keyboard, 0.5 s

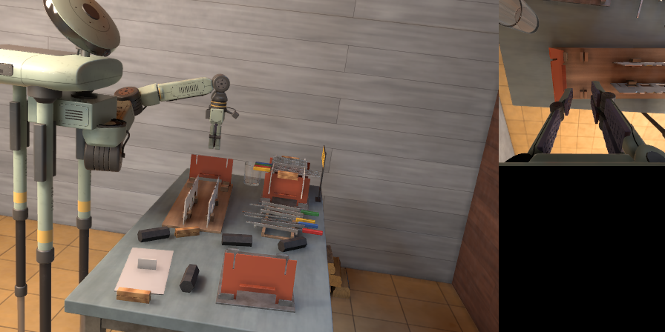R -90 456 1976, 0 100 -1, -5 -1 -100, 31. Base. Camera 659, 3 26 96, 99 -11 0

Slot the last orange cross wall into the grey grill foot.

> a11 f30 w54
